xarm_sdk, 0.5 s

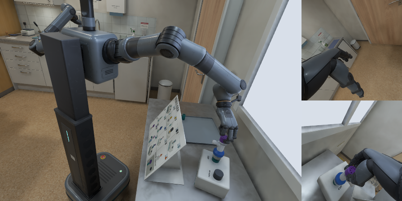R 175 -769 1038, -2 -6 -100, -79 -62 5, 24, tips 16 27 123, 25 66 124, 6 69 124, -14 42 56. L 344 494 1263, 0 0 -100, -100 0 0, 96, tips 17 13 122, 29 -106 123, 6 -107 125, -18 -107 121. Base. Camera -500 -783 1526, 72 47 -50, 59 -81 8
right.set_servo_cartesian([175.4, -769.0, 1037.5, 176.9, -1.7, -51.9])
right.set_gripper_position(215)
right.move_thumb(15.7, 27.1, 122.9)
right.move_index(25.3, 66.4, 124.3)
right.move_middle(5.6, 69.2, 123.9)
right.move_ring(-13.5, 42.4, 56.4)
left.set_servo_cartesian([343.5, 493.8, 1263.4, 180.0, 0.0, -90.0])
left.set_gripper_position(850)
left.move_thumb(16.9, 12.7, 121.9)
left.move_index(29.1, -106.0, 123.5)
left.move_middle(5.6, -107.0, 124.6)
left.move_ring(-18.0, -107.0, 121.0)
base.move(0.0, 0.0, 0.0)

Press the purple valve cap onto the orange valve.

right.set_servo_cartesian([174.8, -769.3, 1026.4, 177.0, -1.6, -51.9])
right.set_gripper_position(90)
right.move_thumb(24.6, 69.8, 101.0)
right.move_index(23.3, 43.6, 115.4)
right.move_middle(5.6, 47.0, 114.4)
right.move_ring(-13.3, 41.7, 56.8)
left.set_servo_cartesian([343.2, 493.6, 1263.6, 180.0, 0.0, -90.0])
